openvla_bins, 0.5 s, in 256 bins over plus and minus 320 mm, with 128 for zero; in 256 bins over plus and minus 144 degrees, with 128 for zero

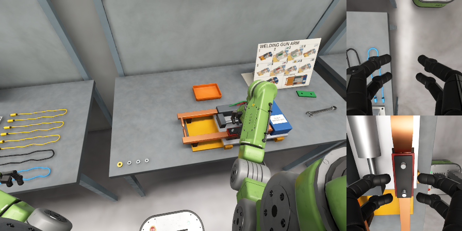R 321 62 803, -1 59 81, 16 80 -58, 40, tips 19 -28 131, 18 28 131, -18 28 131, -18 -28 130. L -569 270 574, 0 58 81, 15 80 -57, 45, tips 18 31 147, 18 -30 147, -18 -30 147, -18 30 147. Base. Head -9 54. Camera 807, 0 -58 -81

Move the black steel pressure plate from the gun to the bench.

129 133 136 128 128 128 64 128 130 127 128 125 127 128 125 127 128 130 127 128 128 128 128 128 128 92 128 128 128 128 128 128 128 128 128 128 128 128 128 128 128 128 128
